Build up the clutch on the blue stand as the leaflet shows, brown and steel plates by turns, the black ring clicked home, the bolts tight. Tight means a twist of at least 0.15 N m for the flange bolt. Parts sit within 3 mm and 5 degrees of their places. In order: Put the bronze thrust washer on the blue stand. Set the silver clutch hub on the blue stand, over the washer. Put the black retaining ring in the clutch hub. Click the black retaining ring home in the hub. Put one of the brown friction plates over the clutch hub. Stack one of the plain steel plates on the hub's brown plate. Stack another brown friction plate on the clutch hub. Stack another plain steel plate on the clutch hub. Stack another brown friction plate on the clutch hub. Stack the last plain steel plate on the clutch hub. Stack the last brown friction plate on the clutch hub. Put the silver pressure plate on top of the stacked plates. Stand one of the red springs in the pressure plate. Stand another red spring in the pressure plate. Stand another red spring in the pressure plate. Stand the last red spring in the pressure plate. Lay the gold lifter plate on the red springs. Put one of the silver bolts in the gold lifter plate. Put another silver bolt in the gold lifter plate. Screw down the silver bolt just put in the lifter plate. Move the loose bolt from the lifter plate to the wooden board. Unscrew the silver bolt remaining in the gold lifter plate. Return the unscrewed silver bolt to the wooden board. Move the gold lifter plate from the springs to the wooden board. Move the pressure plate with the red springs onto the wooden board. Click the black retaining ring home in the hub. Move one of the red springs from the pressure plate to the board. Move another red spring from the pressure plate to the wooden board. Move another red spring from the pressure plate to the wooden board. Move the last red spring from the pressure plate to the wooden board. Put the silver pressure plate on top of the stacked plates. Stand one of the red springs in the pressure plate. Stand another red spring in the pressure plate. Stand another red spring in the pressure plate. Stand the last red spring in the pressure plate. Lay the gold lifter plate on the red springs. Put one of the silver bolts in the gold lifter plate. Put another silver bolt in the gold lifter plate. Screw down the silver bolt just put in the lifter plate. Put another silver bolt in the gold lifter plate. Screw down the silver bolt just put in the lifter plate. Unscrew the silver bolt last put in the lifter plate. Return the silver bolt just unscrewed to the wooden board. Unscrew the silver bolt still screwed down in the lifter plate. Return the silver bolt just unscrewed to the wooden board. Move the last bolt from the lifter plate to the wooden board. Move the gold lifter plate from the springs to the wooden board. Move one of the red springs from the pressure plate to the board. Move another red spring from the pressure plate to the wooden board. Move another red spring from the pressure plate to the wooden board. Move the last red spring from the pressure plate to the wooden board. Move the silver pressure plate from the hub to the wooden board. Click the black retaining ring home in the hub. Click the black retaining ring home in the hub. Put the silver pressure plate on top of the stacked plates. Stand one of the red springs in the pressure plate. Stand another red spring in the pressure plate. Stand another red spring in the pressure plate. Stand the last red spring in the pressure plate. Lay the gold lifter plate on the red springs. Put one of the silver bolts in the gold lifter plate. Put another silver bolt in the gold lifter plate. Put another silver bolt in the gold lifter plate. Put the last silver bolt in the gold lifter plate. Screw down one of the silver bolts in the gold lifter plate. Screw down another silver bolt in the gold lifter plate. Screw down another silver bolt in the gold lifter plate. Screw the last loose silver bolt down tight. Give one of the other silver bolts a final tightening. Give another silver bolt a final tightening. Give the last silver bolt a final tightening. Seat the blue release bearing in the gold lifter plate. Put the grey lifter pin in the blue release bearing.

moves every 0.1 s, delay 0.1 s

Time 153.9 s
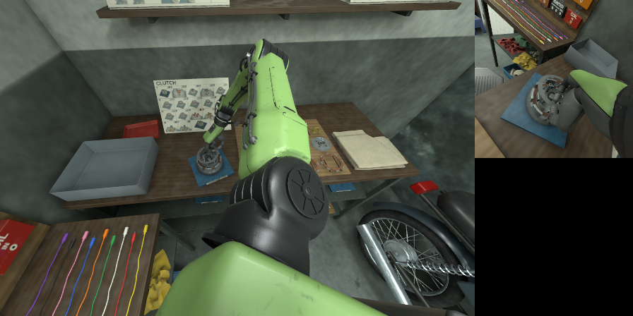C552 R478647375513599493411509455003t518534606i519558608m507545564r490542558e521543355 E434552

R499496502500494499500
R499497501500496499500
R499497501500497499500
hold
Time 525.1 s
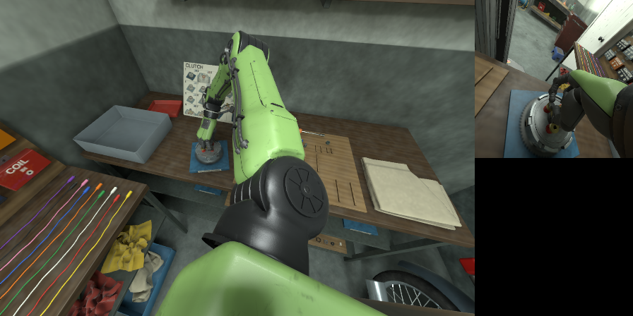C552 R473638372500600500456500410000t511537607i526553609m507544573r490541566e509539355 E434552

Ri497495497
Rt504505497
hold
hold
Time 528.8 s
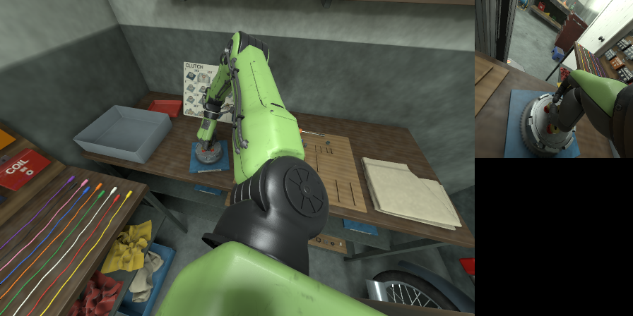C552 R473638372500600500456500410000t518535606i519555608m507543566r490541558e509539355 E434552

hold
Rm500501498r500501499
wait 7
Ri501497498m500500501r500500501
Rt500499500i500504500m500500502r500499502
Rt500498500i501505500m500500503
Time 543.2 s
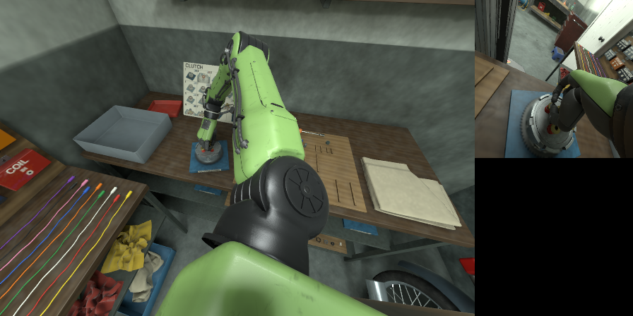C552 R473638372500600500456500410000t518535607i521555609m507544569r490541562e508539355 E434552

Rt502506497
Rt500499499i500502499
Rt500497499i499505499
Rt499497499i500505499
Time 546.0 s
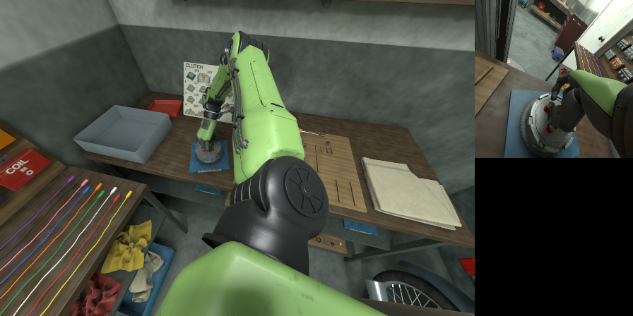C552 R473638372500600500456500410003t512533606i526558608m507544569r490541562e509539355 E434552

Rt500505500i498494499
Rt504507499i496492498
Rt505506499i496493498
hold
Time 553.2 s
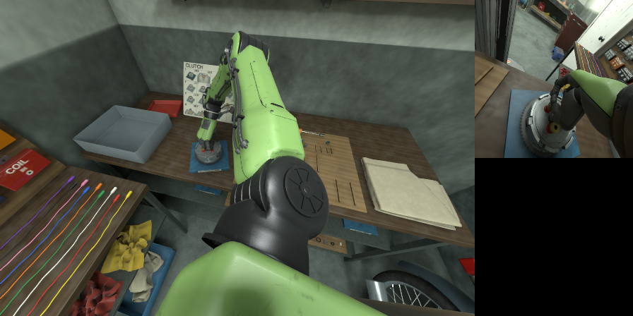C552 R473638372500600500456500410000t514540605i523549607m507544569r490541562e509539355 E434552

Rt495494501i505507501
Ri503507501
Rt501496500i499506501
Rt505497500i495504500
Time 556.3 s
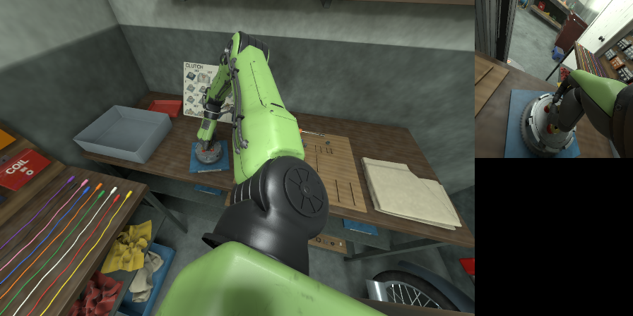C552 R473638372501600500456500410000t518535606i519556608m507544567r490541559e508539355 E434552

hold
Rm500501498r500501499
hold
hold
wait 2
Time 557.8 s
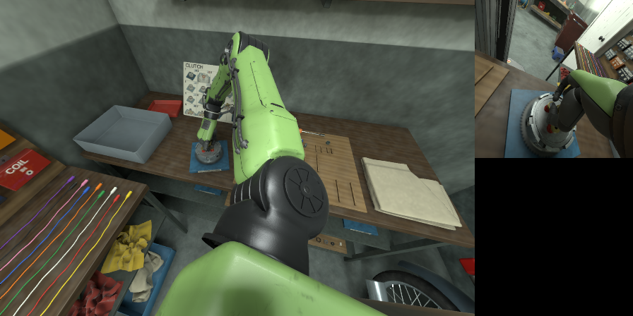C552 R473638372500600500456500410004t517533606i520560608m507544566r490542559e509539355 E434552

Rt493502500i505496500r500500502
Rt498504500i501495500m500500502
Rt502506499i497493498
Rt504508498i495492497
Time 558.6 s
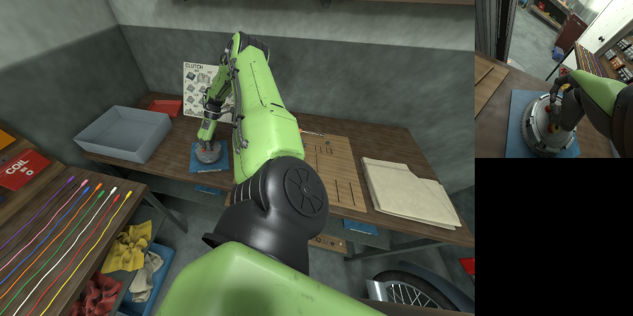C552 R473638372500600500456500410000t512537607i524553608m507544569r490542562e508539355 E434552

Rt505504497i497496497
Ri497495497
Rt505505497
Ri498495497
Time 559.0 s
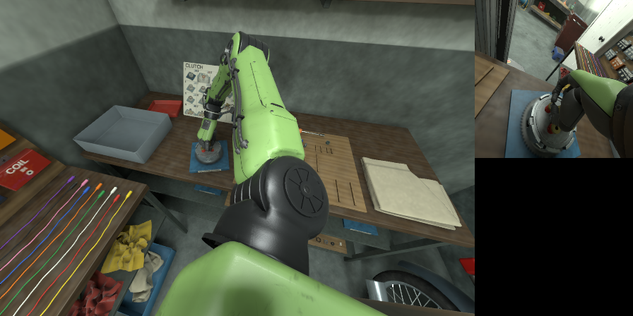C552 R473638372500600500456500410000t516536607i521555609m507544570r490542562e509539355 E434552

Rt504506497
Rt501499499i499501499
Rt501498499i500504499
R500500500t501497499i500505499
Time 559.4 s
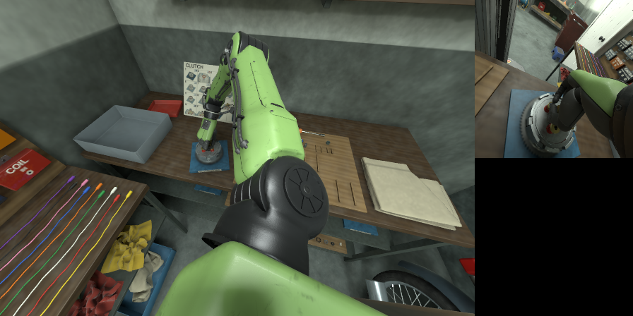C552 R473638372501600500456500410000t518535607i518556609m507544570r490542562e509539355 E434552

Rt498497500i502504500
Rt494499500i505501500
Rt490501500i508498500
Rt491502500i507496500
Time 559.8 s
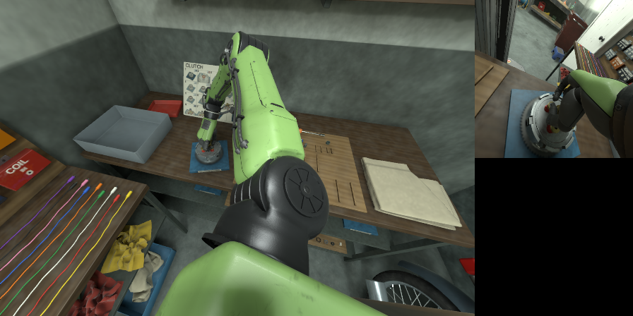C552 R473638372500600500456500410005t517533606i521560608m507544570r490542562e509539355 E434552

Rt495503500i503495500
Rt500505499i499494499
Rt504508499i496492498
Rt505506499i496494498
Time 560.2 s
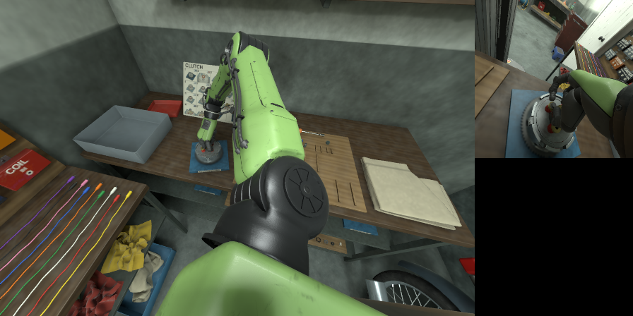C552 R473638372500600500456500410000t510535606i527555608m507544570r490542562e508539355 E434552

Rt504504499
Rt504504498
Ri497496497
Rt504504497
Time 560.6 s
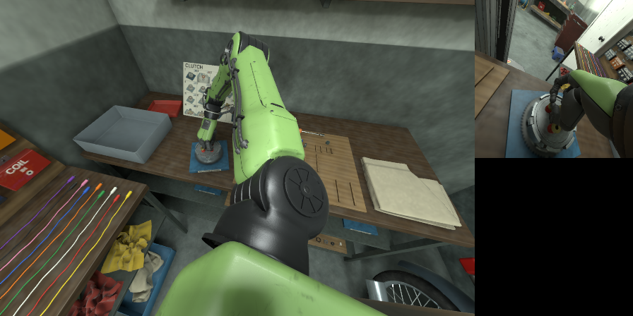C552 R473638372500600500456500410000t513537607i524553608m507544570r490542562e508540355 E434552

Rt504504497i496496497
Rt505504497
Ri498496498
Rt504505497i499496498
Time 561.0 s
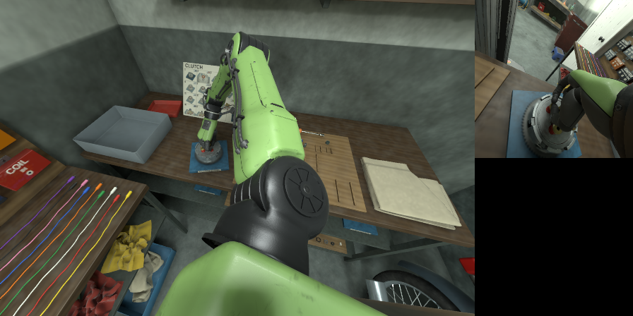C552 R473638372500600500456500410000t516536607i520554608m507544570r490542562e508540355 E434552

Rt502499499i499502500
Ri499504500
Rt500496500i499507501
Rt499497500i500506501
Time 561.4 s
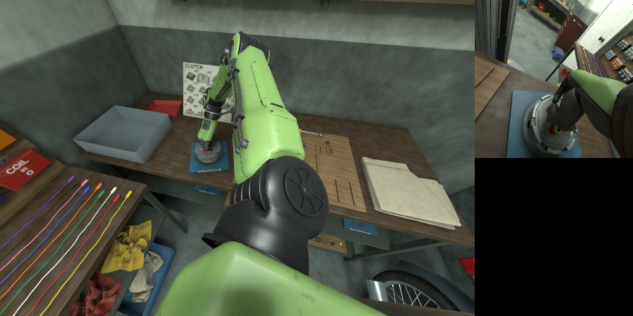C552 R473638372500600500456500410000t519536606i519554607m507544570r490542562e508540355 E434552

Rt495498500i503503500
Rt491500500i507499500
R501500499t490501500i508497500
Rt493502500i505496500
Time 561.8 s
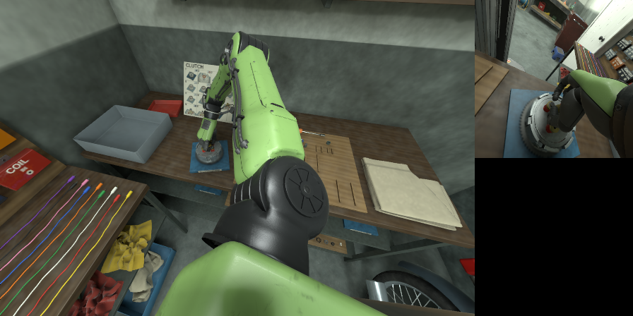C552 R473638372500600500456500410004t514533606i522560608m507544570r490542562e509539355 E434552

Rt499504500i501494499
R498500500t502507499i497493498
R498500500t504508499i495492498
Rt504505499
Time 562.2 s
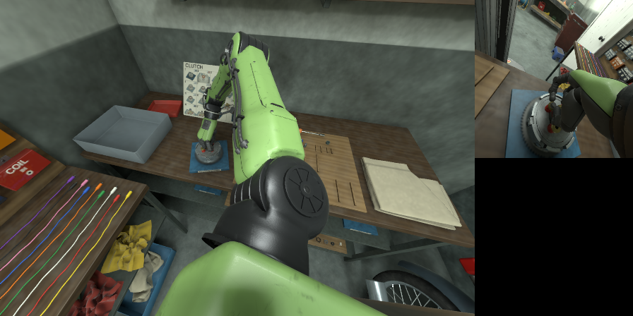C552 R473638372500600500456500410000t511536606i526553607m507544570r490542562e508539355 E434552

Ri497495498
Rt504504497i498496497
Rt504505497i498496497
Rt504505497i497496497
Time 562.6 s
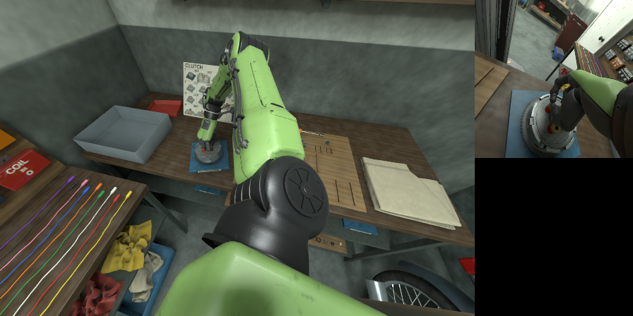C552 R473638372500600500456500410000t513536607i524553608m507544570r490542562e508539355 E434552

Rt504504497
Rt504505497i497496497
Rt504505497i498496498
hold
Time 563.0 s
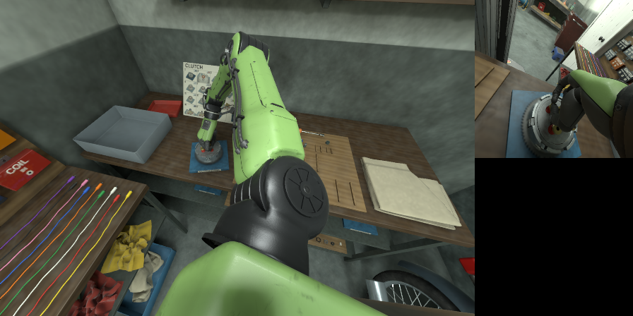C552 R473638372500600500456500410000t516535607i521554608m507544570r490542562e508540355 E434552

Rt501499499i499502500
Rt500498499i500506501
Rt500497499i501506501
Rt497498500i503504501
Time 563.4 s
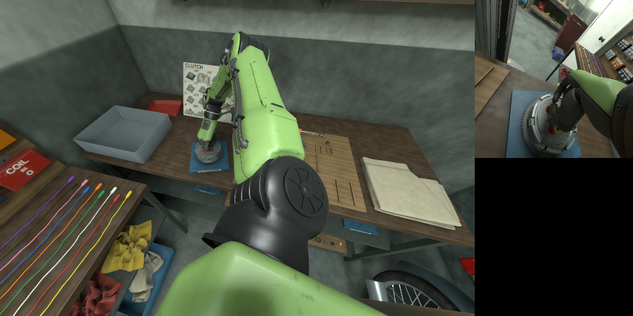C552 R473638372500600500456500410002t517534606i520557608m507544570r490542562e508540355 E434552

Rt494500500i505500500
Rt492501501i506497500
R501500500t493502500i505497500
Rt497503500i502496500
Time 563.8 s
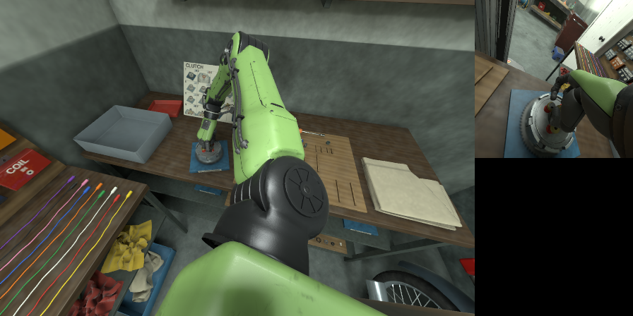C552 R473638372500600500456500410003t511533606i526558608m507544570r490542562e508539355 E434552

Rt501506499i498494498
R498500500t504507498i496492497
Rt505506499i496494498
hold
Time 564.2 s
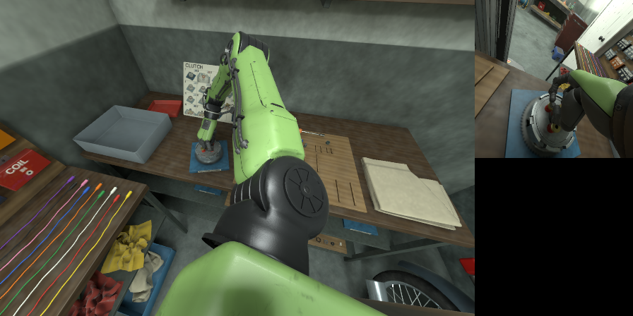C552 R473638372500600500456500410000t511537606i526553608m507544570r490542562e509539355 E434552

hold
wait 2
Ri497496497
Rt503504497
hold
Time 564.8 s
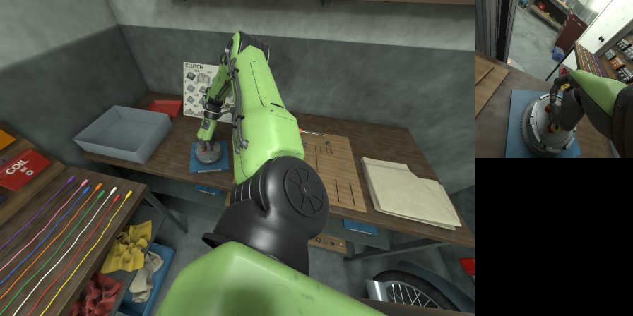C552 R473638372500600500456500410000t513537607i524553608m507544570r490542562e508539355 E434552

hold
Rt501505497
Rt499502498i500499498
Rt497499499i502503500
Rt496498499i503505500
Rt499497500i501505501
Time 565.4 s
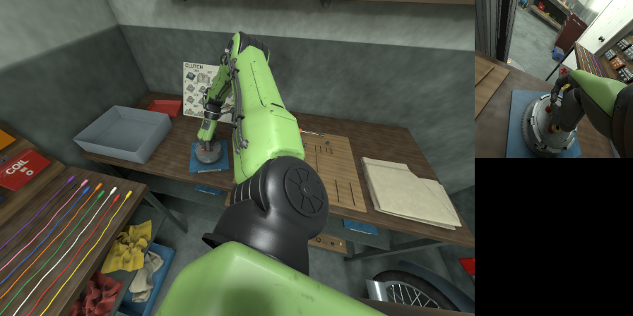C552 R473638372500600500456500410000t513536606i524554608m507544570r490542562e508540355 E434552

Rt503497500i498504500
Rt505497500i495503500
Rt506498500i495502500
Rt499500500i501500500
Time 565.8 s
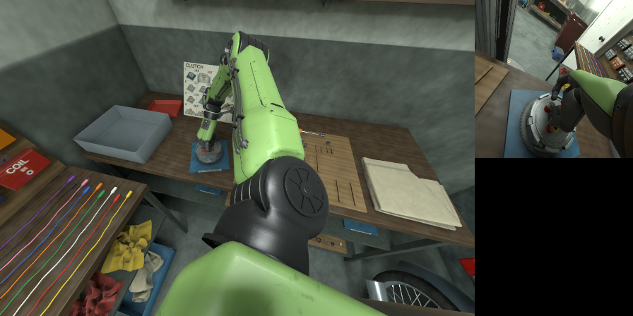C552 R473638372500600500456500410004t514533606i523560608m507544570r490542562e508539355 E434552

Rt500500501i499501500m500499503r500499503
Rt501499501i498502500m499499504r500499504
Rt502502501i496497500r500499503
Rt501505500i498495500
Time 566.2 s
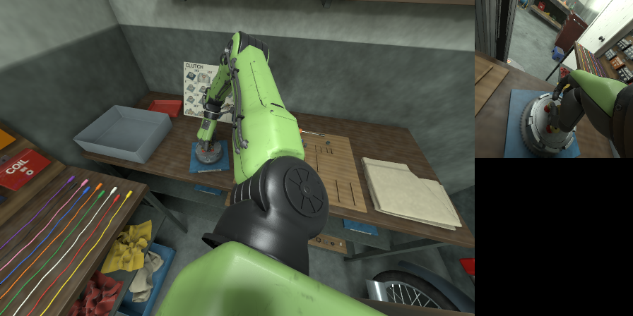C552 R473638372500600500456500410005t516533606i520561608m507543572r490541565e509539355 E434552

Rm500500501
Ri501494500
Rt501497500i501494500
Rt500498499i500499499
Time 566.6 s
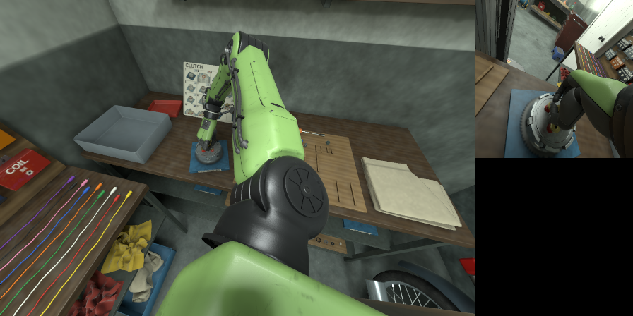C552 R473638372500600500456500410000t517536607i519557609m506543574r490540566e509539355 E434552

Rt500501498i500498497m500500499r500500499
Rt501504497i501497496m500500497r500500497
Rt501504498
Ri501495498m500500497r500500497
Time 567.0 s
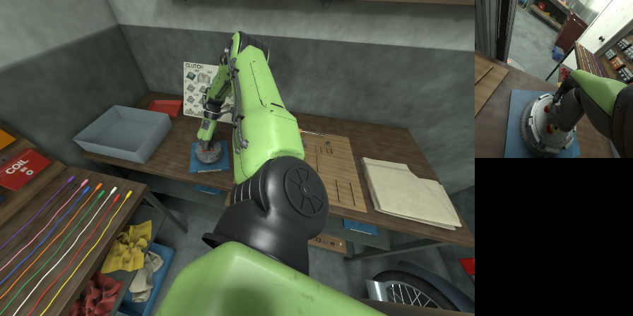C552 R473638372501600500456500410000t517535606i519555608m506543573r490540565e509539355 E434552

Rt500504499m500500497r500500497
R500500500m500500497
Rm500500497r500500497
hold
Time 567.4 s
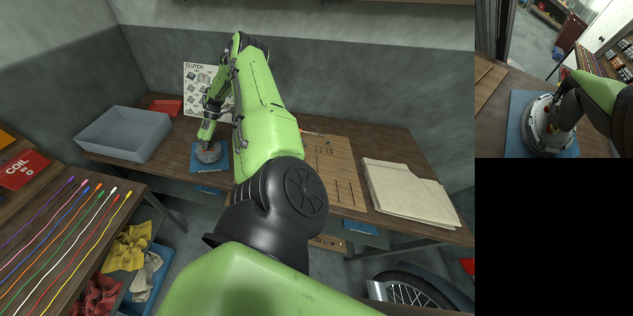C552 R473638372501600500456500410000t518535606i519555608m506543569r490540561e509539355 E434552

Rm500500497r500501497
hold
Rm500500497r500501498
hold
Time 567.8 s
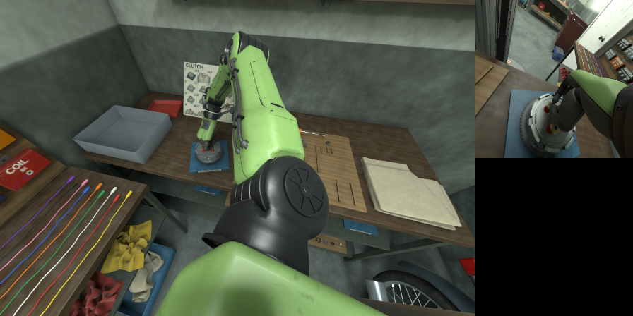C552 R473638372501600500456500410000t518535606i519555608m506543566r490541558e509539355 E434552

Rm500501498r500501499
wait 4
Ri501497498m500500501r500500501
Rt500499500i500504500m500500502r500499502
Rt500498500i501505500m500500503
Rt497498500i503504500m500500503r500499502
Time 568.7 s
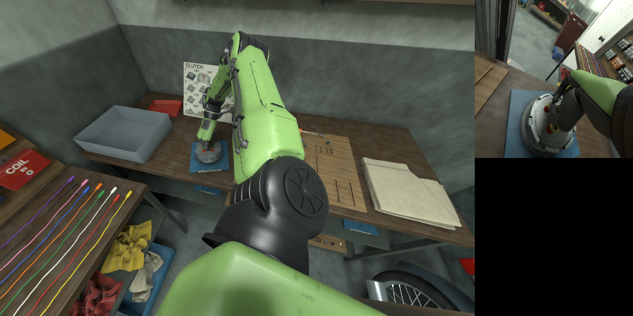C552 R473638372501600500456500410000t518535606i519556608m506544564r490542557e509539355 E434552

Rt493499500i506500500r500500502
Rt491501500i507497500m500500502r500500502
Rt493502500i505496500r500500502
Rt498503500i501496500m500500502
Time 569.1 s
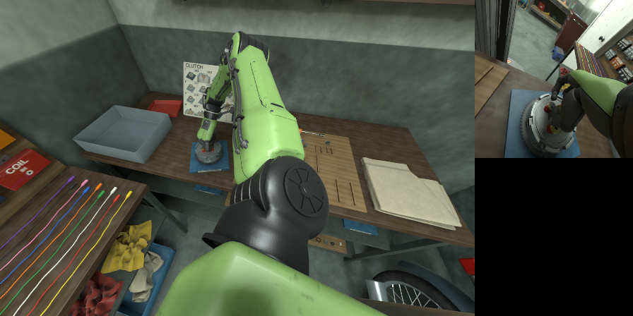C552 R473638372501600500456500410002t511534606i525558608m506544567r490541560e509539355 E434552

Rt502506499i498494498r500500501
Rt504508498i495492497r500500501
Rt505506499i496494498
Rm500500501
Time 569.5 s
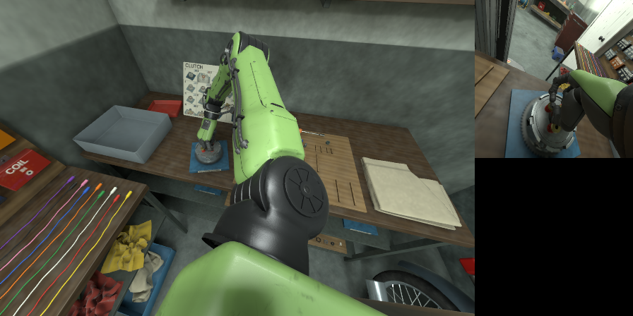C552 R473638372500600500456500410000t511537606i526553607m506544569r490541561e509539355 E434552

Rt504504498r500500501
Rt504504497i497496497
Rt505504496
Rt505505496i496496497
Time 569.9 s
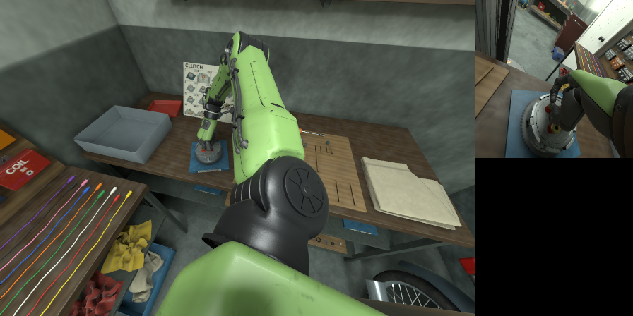C552 R473638372500600500456500410000t513536607i524553608m506544570r490541562e508539355 E434552

Rt505505497
Rt504506497
Rt504506497i500496498
Rt502500500i499502501
